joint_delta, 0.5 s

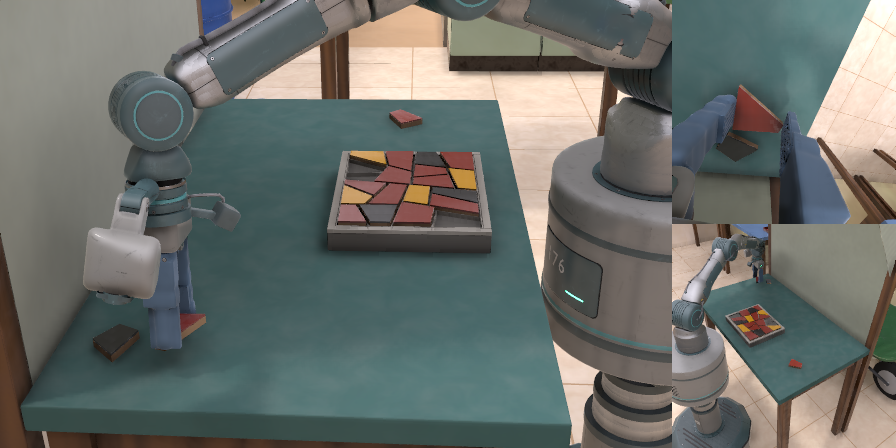R joints -8 60 52 10 63 27, 776 149 49, 7 17 -98, 37 91 18, 57. Torso joints 140. Base. Camera 870 1006 604, -29 -85 -45, -94 33 -2

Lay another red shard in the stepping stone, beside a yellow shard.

R552372708524461275496 B500500500
